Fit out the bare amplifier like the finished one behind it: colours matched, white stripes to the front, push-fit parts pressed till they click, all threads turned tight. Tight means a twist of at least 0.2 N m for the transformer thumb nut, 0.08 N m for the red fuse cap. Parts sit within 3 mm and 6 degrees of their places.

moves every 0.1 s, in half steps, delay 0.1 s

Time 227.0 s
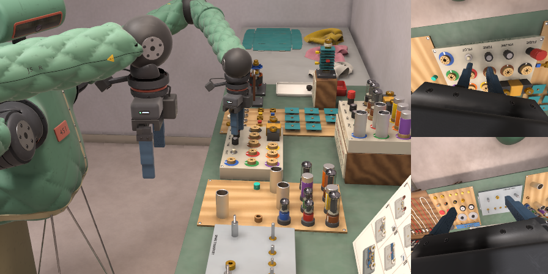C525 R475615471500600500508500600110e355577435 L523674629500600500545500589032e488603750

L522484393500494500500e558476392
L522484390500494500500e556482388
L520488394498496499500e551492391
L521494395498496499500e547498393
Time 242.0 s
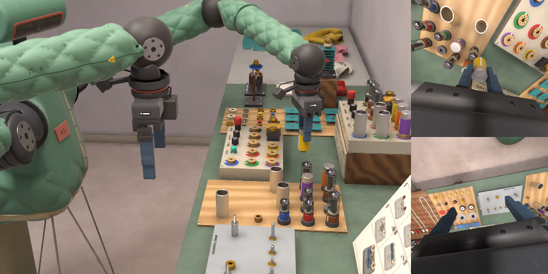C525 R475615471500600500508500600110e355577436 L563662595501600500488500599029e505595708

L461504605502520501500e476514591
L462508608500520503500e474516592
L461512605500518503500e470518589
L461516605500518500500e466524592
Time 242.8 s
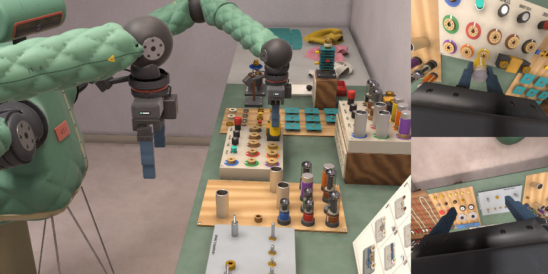C525 R475615471500600500508500600110e355577435 L549671633500600500513500599029e491602744

L497524508
L499512502
hold
L498498503
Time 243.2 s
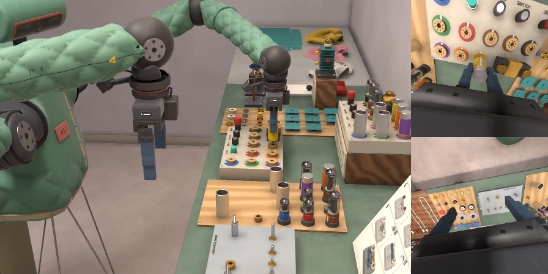C525 R476615471500600500508500600110e355577435 L549675633500600501513499599029e491604745

hold
hold
L498500499
L498502499
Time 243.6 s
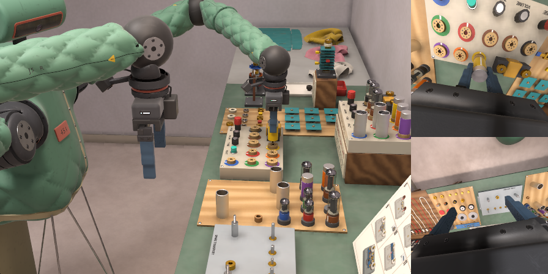C525 R476615471500600500508500600110e355577435 L549675634500600500513500599029e491604745

L499504502
L498502503
L498504503
L499508502
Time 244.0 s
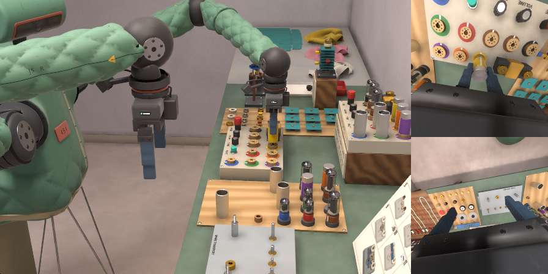C525 R476615471500600500508500600110e355577435 L549676634500600500513500599029e492604745

L499512502
L499514502
L499514502
hold
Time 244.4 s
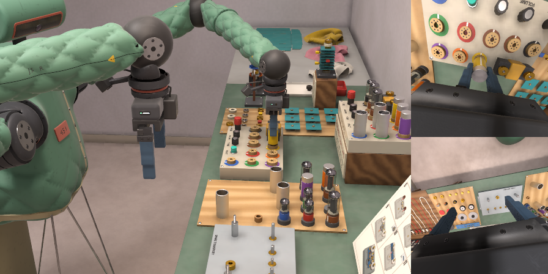C525 R475615471500600500508500600110e355577435 L549678633500600501513499599029e492605745

hold
L499518502
L499528502
L497534500
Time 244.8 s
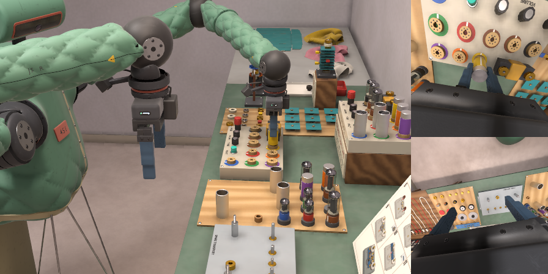C525 R475615471500600500508500600110e355576435 L549679633500600501513499599029e492606745

L497532500497502500500
L497534500
hold
hold
